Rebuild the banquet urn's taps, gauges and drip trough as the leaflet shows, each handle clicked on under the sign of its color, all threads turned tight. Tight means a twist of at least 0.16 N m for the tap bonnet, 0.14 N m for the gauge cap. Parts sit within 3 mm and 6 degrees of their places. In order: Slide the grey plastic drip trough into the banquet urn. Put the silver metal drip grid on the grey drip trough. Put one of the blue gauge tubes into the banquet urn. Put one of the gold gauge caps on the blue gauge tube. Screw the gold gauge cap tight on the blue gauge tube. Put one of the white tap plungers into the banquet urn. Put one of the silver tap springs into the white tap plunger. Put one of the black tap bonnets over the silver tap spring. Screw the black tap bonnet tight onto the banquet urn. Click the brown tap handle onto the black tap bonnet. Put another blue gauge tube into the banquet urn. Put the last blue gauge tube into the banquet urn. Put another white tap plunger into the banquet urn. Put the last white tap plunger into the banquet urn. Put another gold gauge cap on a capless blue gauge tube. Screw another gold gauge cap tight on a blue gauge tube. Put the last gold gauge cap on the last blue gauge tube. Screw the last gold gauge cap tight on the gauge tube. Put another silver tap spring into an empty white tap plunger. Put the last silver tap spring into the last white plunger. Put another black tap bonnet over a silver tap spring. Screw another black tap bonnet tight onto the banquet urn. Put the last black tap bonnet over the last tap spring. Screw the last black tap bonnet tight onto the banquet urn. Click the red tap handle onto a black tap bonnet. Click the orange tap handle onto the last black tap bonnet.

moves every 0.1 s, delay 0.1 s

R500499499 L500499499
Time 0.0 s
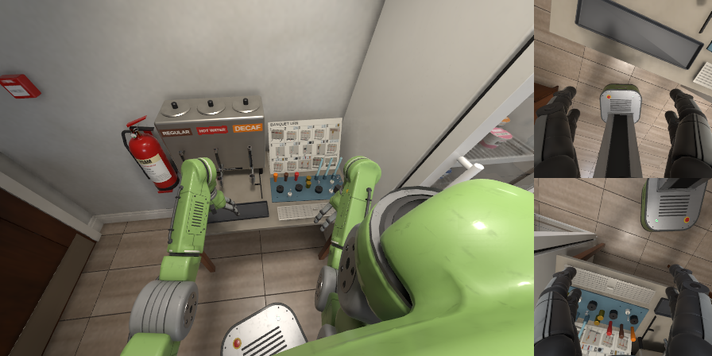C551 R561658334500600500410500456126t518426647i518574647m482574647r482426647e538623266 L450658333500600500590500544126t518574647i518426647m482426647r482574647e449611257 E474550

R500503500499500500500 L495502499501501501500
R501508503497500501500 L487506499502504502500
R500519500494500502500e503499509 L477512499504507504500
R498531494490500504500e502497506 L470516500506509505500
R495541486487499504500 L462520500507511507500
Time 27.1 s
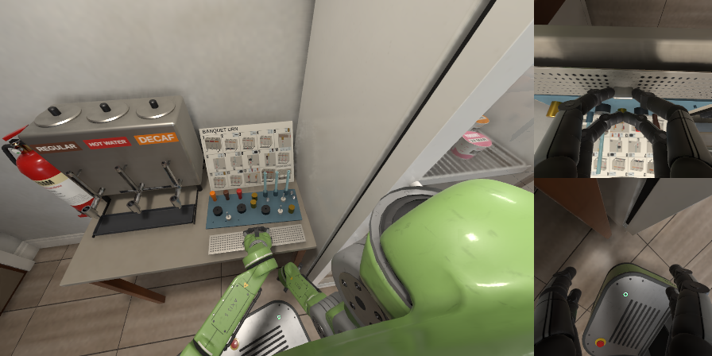C551 R529769298514599504579491440126t518426647i518574647m482574647r482426647e539644255 L487678326490574566401500485022t518519646i518481646m482496641r482506641e450631221 E474550

L500483500t500481492i500528487m500513494r500487494
L500490499t500479491i500531485m500516492r500484492
Lt500478490i500533484m500517490r500483490
L500499499
hold
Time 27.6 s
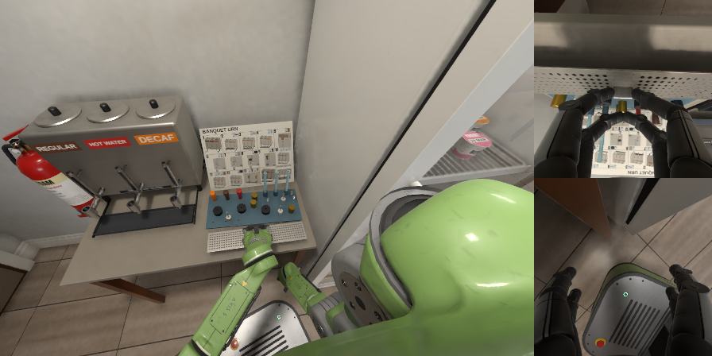C551 R529769298514599504579491440126t518426647i518574647m482574647r482426647e539644255 L487673326490574566401500485021t518518646i518481646m482496641r482506642e450630221 E474550

L498498500
L490498499
L480497499
L469496498499500499500
L459495499
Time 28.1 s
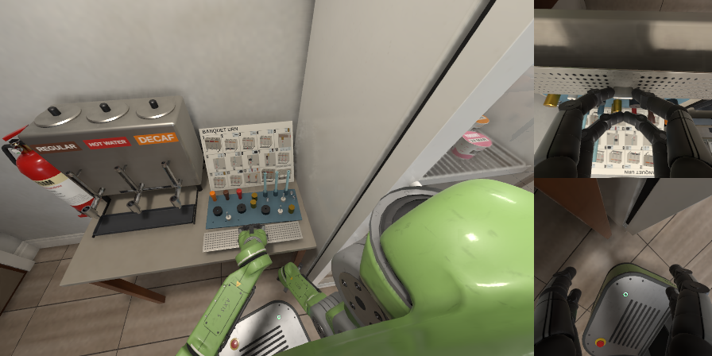C551 R529769298514599504579491440126t518426647i518574647m482574647r482426647e539644255 L481673326490575566401500485021t518518646i518481646m482496641r482506642e449630219 E474550

L451496500498500499500
L446496501497500499500
L443497502497500500500
L443499503498500500500
L443500504498500500500
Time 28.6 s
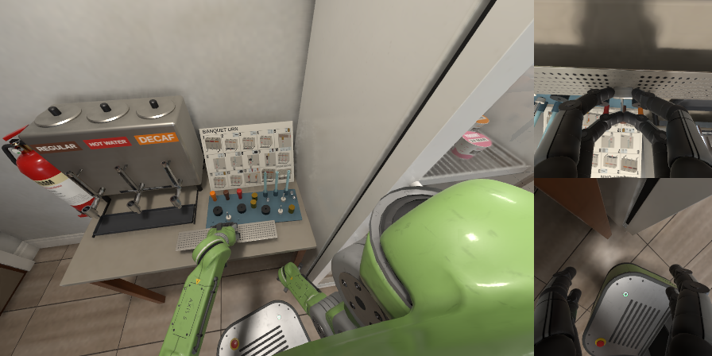C551 R529769298514599504579491440126t518426647i518574647m482574647r482426647e539644256 L454672327492578563401502486021t518518646i518481646m482496641r482506642e447628212 E474550

L443501504497499499500
L444501503
L443501501497500500500
L443500499497500500500
L443498496
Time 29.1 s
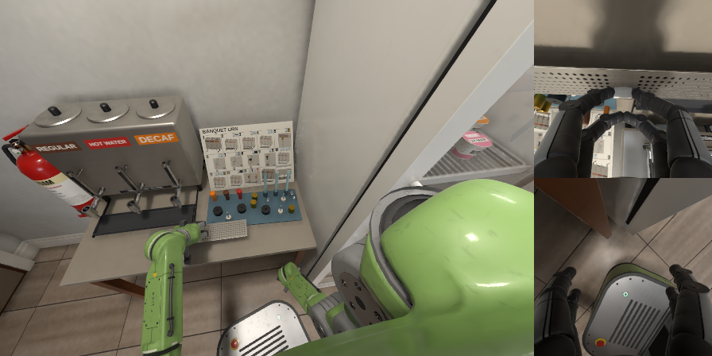C551 R529769298514599504579491440126t518426647i518574647m482574647r482426647e539644255 L424673328494581559401503486021t518518646i518481646m482496641r482506642e448628216 E474550

L444497493498499500500
L444496491497499501500
L444496491497499501500
L444497492
L446498493498499501500
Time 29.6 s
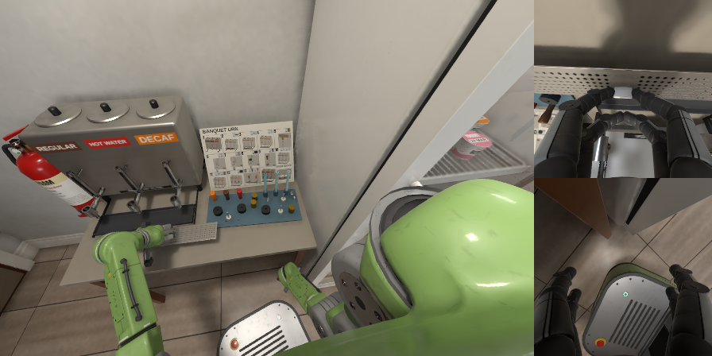C551 R529769298514599504579491440126t518426647i518574647m482574647r482426647e540644255 L395672324494583555401503486021t518518646i518481646m482496641r482506642e443628225 E474550

L449499495498499501500
L456500496498499501500
L464500497
L475500498499499500500
L485499499
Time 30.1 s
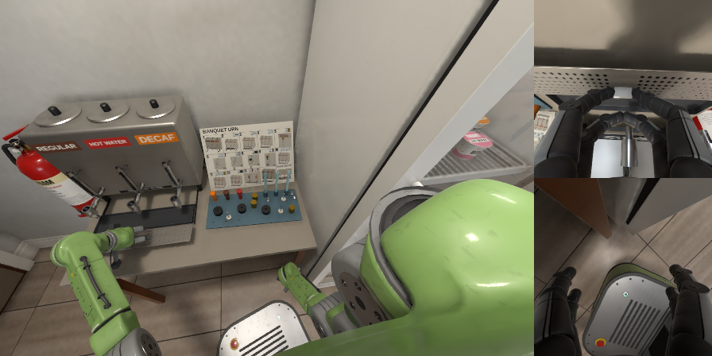C551 R529769297515599504579491440126t518426647i518574647m482574647r482426647e540644255 L372673322494584553401502485021t518518646i518481646m482496641r482506642e431626234 E474550

L493499499
hold
hold
hold
hold
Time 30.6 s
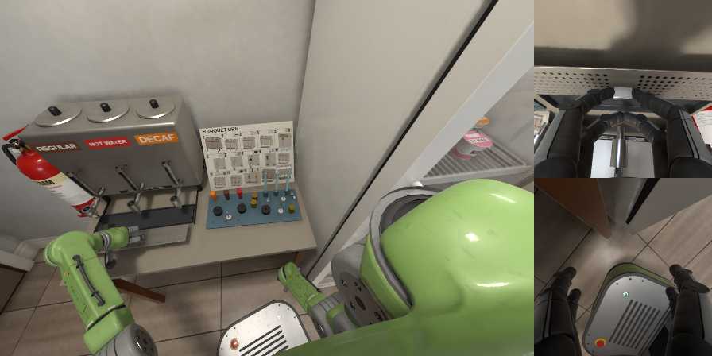C551 R529769297515599504579491440126t518426647i518574647m482574647r482426647e540644255 L368673322494585553401503484021t518518646i518481646m482496641r482506642e428625236 E474550

L500498507
L499498515
L498498520500500501500
L498498520
L498500518
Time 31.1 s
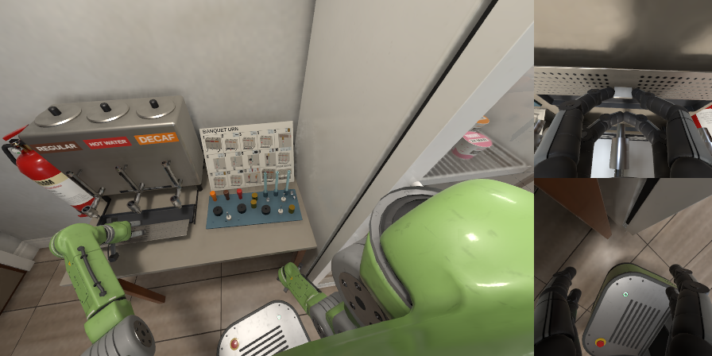C551 R529769298515599504579491440126t518426647i518574647m482574647r482426647e540644255 L368673329493585553401502484021t518518646i518481646m482496641r482506642e426624239 E474550

L499503515
L499505513
L499505513
L499503515
L498502518
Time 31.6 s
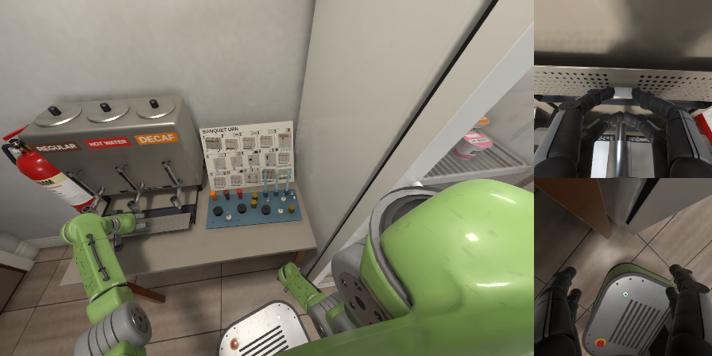C551 R529769298514599504579491440126t518426647i518574647m482574647r482426647e540644255 L366675337493584553401502484021t518518646i518481646m482496641r482506642e423623246 E474550

L497501520
L497499521
L498498515503500500500i499533484r500483491
L500499507506500501500i499533484
L501500501509499502500i499533484
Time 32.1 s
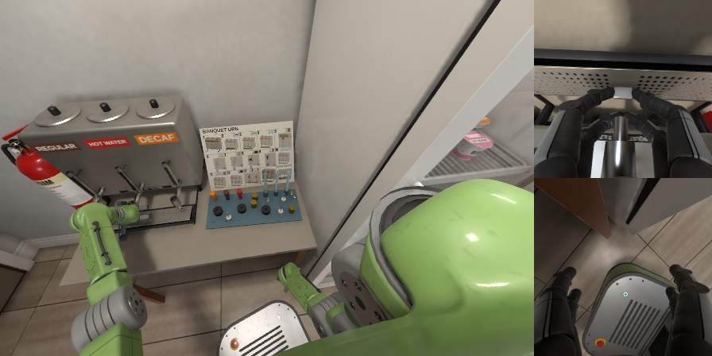C551 R529769297515599504579491440126t518426647i518574647m482574647r482426647e540644255 L365676346493583555401502485021t518518646i518481646m482496641r482506642e419620252 E474550

L501501499511499502500i499533484
L500501498510500501500i499533484
L500502499506500501500i499533484
L500504499503500501500i499533484
L501505500i499533484
